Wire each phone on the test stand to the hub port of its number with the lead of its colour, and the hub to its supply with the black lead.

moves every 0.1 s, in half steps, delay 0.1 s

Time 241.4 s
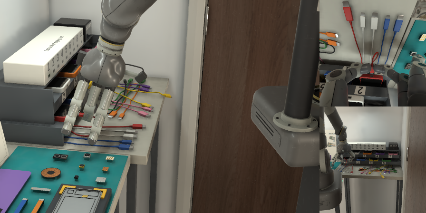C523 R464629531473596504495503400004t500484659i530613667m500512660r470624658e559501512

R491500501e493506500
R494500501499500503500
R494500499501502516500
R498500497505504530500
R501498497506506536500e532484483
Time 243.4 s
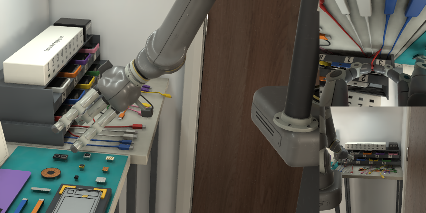C523 R461629530429568520480508402005t500484658i530616665m500512660r470616664e562498516

R482500502i500494504r500492505e493504500
Ri500495504r500495503
Ri500494504r500496503
Rr500494503
Ri500498501r500495503
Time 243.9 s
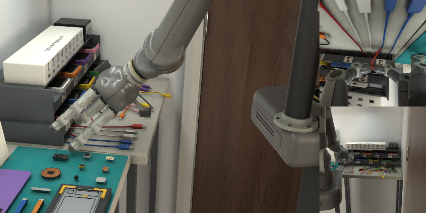C523 R460629530429568520480508402005t500484658i530607671m500512660r470608670e562499516

Ri500499500r500501499
hold
Ri500497501e494502513
Ri500495502e494502525
Ri500494503e493502530
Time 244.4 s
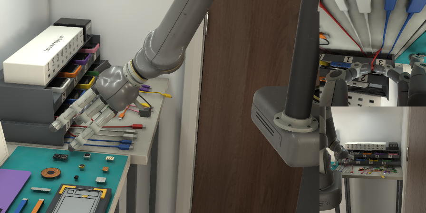C523 R460629530429568520480508402005t500484658i530603673m500512660r470603673e562498518

Ri500494503e493502530
Ri500494503e493504530
Re494504532
Re494506532
Re495506534
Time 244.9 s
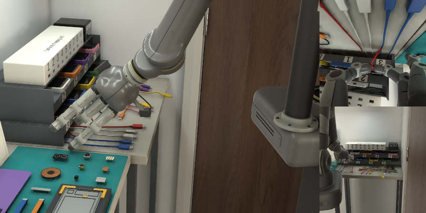C523 R460629530429568520480508402005t500484658i530595676m500512660r470603673e561499526

Re493506535
Re493506535
Re493508535
Re493510538
Re494510539
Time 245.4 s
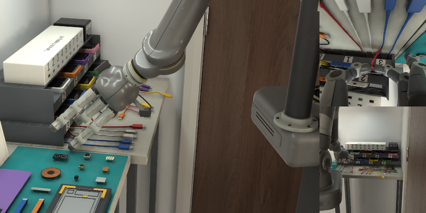C523 R460629530429568520480508402005t500484658i530594677m500512660r470603673e561500535

Re494512539
Re494512539
Re493514542
Re493516545
Re493518545
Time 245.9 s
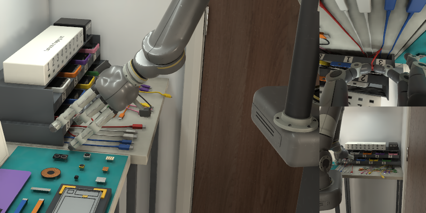C523 R460629530429568520480508402005t500484658i530594677m500512660r470603673e560503546

Rt500514492m500480488e494518544
R494502501t500506497m500491496r500502499
R500502500t500499500m500500501r500501500
R503502501t500498500m500502500
R503502501t500496500m500504500
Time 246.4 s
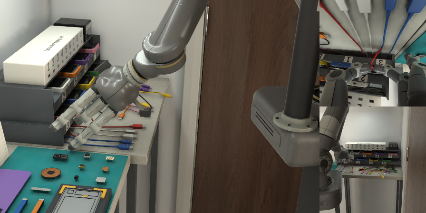C523 R460629530429567520480508402005t500484659i530594677m500512660r470603673e560504551

R506496499t500497500r500499501
R512490497i500507497m500503500r500505497
R524478497499500494500i500517491r500513491
R537468498498502485500t500500499i500523486r500510493
R539470502492508479500i500520487r500513490
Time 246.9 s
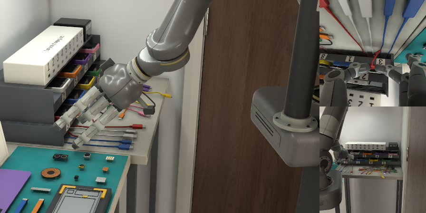C523 R464625530431570520480508402012t500481658i530605672m500516660r470611669e567499547

R534480505486516478500t500501500i500512491e541476486
R530488510484520479500i500508493r500507494e529490508
R532490513484524479500i500505496r500505496e523496521
R536490515476532480500r500505496e523498528
R542496521466540479500i500505496r500505496e523502537
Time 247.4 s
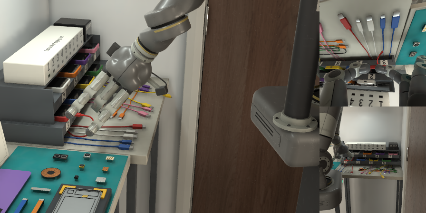C523 R474621532449584520464501407011t500482658i530622660m500516660r470618663e576495549

R543498527463546478500r500505496
R549498540458560479500
R556498559454578484500r500503497
R560500580457592487500i500502498
R560500595463600490500r500503497
